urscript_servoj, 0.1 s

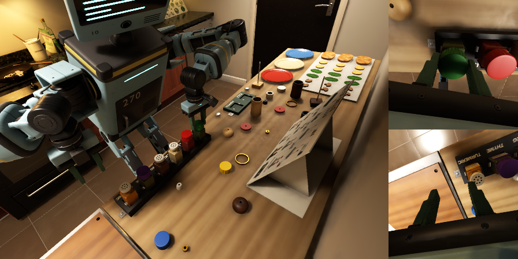R joints 110 84 -65 131 -77 105 -122, 341 -375 1037, 0 1 -100, 16 99 1, 48. L joints 128 23 -102 118 -84 78 81, 386 50 943, 0 -1 -100, -21 -98 0, 44. Torso joints 417. Base. Camera 843 -455 1479, -53 56 -64, 77 62 -10
servoj([1.9240, 1.4608, -1.1261, 2.2875, -1.3389, 1.8330, -2.1275]) # right
rq_move(143) # right
servoj([2.2303, 0.3974, -1.7863, 2.0597, -1.4608, 1.3590, 1.4204]) # left
rq_move(153) # left
set_torso([0.417])
set_base([0.000, 0.000, 0.0000])

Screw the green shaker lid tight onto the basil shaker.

servoj([1.9249, 1.4602, -1.1252, 2.2885, -1.3378, 1.8339, -2.1258]) # right
servoj([2.2066, 0.4046, -1.7597, 2.0608, -1.4709, 1.3875, 0.9566]) # left
rq_move(163) # left
